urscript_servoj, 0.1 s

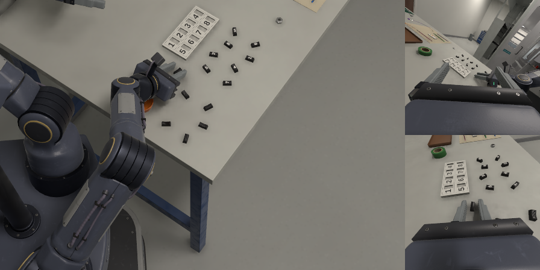R joints -49 64 23 89 63 -38 107, 384 354 17, 59 60 -54, 71 -70 0, 27. L joints -16 -43 -84 107 39 70 88, 220 512 160, 95 -29 -9, -23 -89 39, 110. Torso joints 352. Camera 334 -587 1535, 6 44 -90, 99 -10 2
servoj([-0.8594, 1.1226, 0.3984, 1.5549, 1.0940, -0.6657, 1.8730]) # right
rq_move(193) # right
servoj([-0.2836, -0.7488, -1.4579, 1.8750, 0.6723, 1.2238, 1.5441]) # left
rq_move(0) # left
set_torso([0.352])

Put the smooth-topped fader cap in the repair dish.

servoj([-0.8605, 1.1217, 0.3986, 1.5541, 1.0981, -0.6657, 1.8698]) # right
rq_move(255) # right
